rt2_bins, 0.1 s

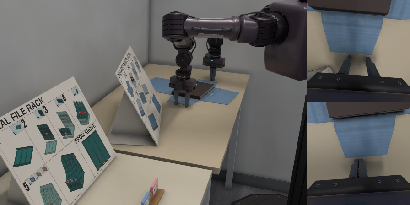R 635 -87 12, 0 0 -100, 87 49 0, 2. L 421 285 12, 0 0 -100, -87 -49 0, 40. Base. Camera -880 1313 650, 77 -52 -36, -55 -84 3

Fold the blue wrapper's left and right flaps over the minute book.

0 128 128 129 128 128 128 241 129 127 129 128 128 128 163 128 128 128
